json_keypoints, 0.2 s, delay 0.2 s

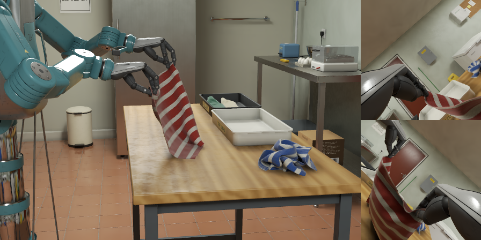R 471 -122 198, 60 6 -80, 79 8 60, 0, tips 13 45 122, 17 54 125, 4 54 124. L 551 91 258, 62 -8 -78, -77 10 -63, 0, tips 9 -51 121, 20 -38 121, 4 -56 128. Base. Camera 364 -1643 437, 12 97 -21, 99 -13 -1
{"right": {"points": [399.1, -129.3, 293.8, 463.2, -123.3, 192.1, 479.1, -121.7, 204.1], "thumb": [13.4, 44.8, 121.7], "index": [17.0, 54.2, 124.8], "middle": [4.2, 54.2, 123.8]}, "left": {"points": [476.3, 101.4, 350.9, 543.4, 92.4, 251.3, 558.9, 90.5, 263.9], "thumb": [9.3, -51.1, 121.0], "index": [19.9, -38.2, 120.8], "middle": [3.8, -55.5, 127.8]}, "base": [0.0, 0.0, 0.000]}

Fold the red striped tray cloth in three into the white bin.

{"right": {"points": [422.8, -137.9, 342.8, 487.5, -129.1, 241.5, 503.6, -127.0, 254.1], "thumb": [18.1, 63.3, 112.6], "index": [19.8, 36.6, 117.0], "middle": [4.6, 49.2, 121.4]}, "left": {"points": [468.4, 121.0, 377.4, 534.6, 113.0, 277.2, 550.2, 111.2, 289.6], "thumb": [17.6, -70.0, 111.6], "index": [18.7, -31.1, 116.9], "middle": [4.8, -41.6, 120.3]}, "base": [0.0, 0.2, 0.000]}
